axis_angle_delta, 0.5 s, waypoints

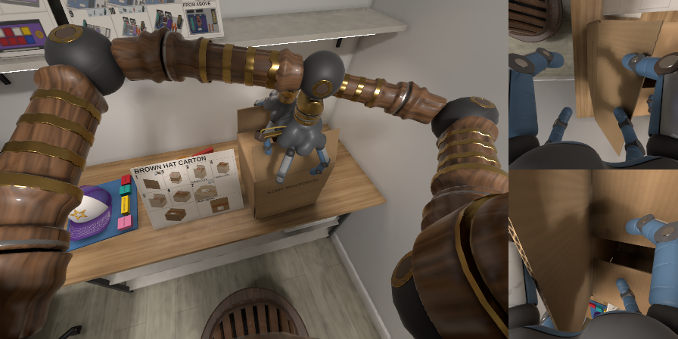R 761 -223 345, 42 5 -91, -72 63 -30, 142, tips 0 -81 179, 81 -1 179, 0 81 179, -80 0 179. L 483 -199 417, 13 2 -99, 61 79 10, 129, tips 0 74 179, 75 0 179, 0 -75 179, -74 -1 179. Base. Camera 111 -17 875, 61 -11 -78, -18 -98 0

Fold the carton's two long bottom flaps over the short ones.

right position: 2.1 0.2 -0.2; rotation: 0.12 0.96 0.25 0.3; gripper: 14.4; thumb: 0.0 -0.1 0.0; index: 0.2 0.0 0.0; middle: 0.1 0.2 0.0; ring: 0.0 0.0 0.0
left position: 3.0 0.4 -7.6; rotation: 0.91 0.33 -0.27 0.1; gripper: 13.0; thumb: 0.0 0.1 0.0; index: -0.1 0.0 0.0; middle: 0.0 -0.1 0.0; ring: -0.2 0.2 0.0
base: 0.0 0.0 0.0
